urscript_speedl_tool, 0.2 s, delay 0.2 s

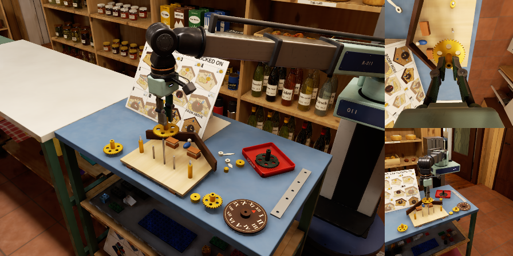R -76 440 763, 0 100 0, -61 0 -79, 14. Base. Camera 621, 0 53 85, 100 0 0

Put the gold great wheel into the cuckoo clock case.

speedl(in_tool([-0.024, 0.006, 0.134, 0.00, 0.00, 0.00]), a=5)
rq_move(232)
set_base([0.000, 0.000, 0.00])
